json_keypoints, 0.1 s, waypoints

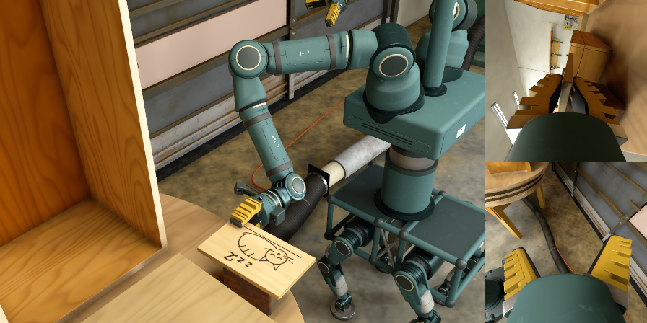R 489 -86 285, 38 78 -50, 92 -32 21, 87. L 90 726 112, -7 99 8, 0 8 -100, 9. Camera -557 1348 923, 58 -58 -58, -73 -69 -4
{"right": {"points": [443.6, -179.3, 345.5, 439.9, -69.2, 273.9, 538.8, -103.3, 296.4]}, "left": {"points": [97.4, 606.4, 102.4, 89.5, 726.9, 98.1, 89.6, 724.5, 126.6]}}

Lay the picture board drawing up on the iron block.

{"right": {"points": [443.5, -179.4, 345.6, 439.8, -69.3, 273.9, 538.7, -103.3, 296.4]}, "left": {"points": [96.6, 606.4, 94.2, 89.3, 726.7, 92.8, 89.5, 724.7, 116.4]}}
